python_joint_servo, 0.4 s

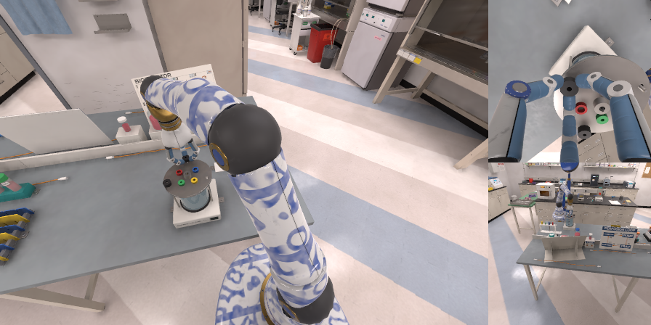R joints -33 25 -4 82 -3 72 -160, 504 238 211, 7 -4 -100, -98 -18 -6, 19, tips 0 -17 146, 16 8 146, -15 8 146. Torso joints 527. Base. Head -12 48. Camera 17 135 690, 66 -14 -74, -21 -98 0
arm.servo_j([-0.573, 0.433, -0.066, 1.424, -0.045, 1.251, -2.797])
arm.gripper.move(0.019)
arm.move_thumb(0.000, -0.017, 0.146)
arm.move_index(0.016, 0.008, 0.146)
arm.move_middle(-0.015, 0.008, 0.146)
torso.move(0.527)
base.move(0.000, 0.000, 0.000)
head.move(-0.209, 0.837)

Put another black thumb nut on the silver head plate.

arm.servo_j([-0.572, 0.436, -0.064, 1.432, -0.046, 1.239, -2.795])
arm.gripper.move(0.004)
arm.move_thumb(-0.001, -0.004, 0.140)
arm.move_index(0.004, 0.000, 0.140)
arm.move_middle(-0.002, -0.002, 0.138)
